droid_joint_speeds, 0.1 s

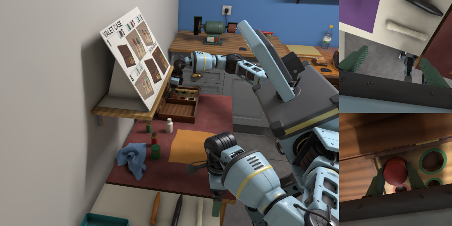R joints 130 65 -98 72 -89 80 -168, 590 -540 52, 17 -2 -99, -10 -100 1, 43. L joints 136 69 -86 123 103 -101 56, 417 322 130, -1 1 -100, 0 -100 -1, 110. Torso joints 307. Base. Camera 535 939 818, 4 -85 -52, -100 -6 2

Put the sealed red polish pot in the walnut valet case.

[0.00, 0.01, 0.00, 0.02, 0.00, -0.01, 0.01, 0.47, 0.00, 0.00, 0.00, 0.00, 0.00, 0.00, 0.00, 0.00, 0.000, 0.000, 0.000, 0.00]
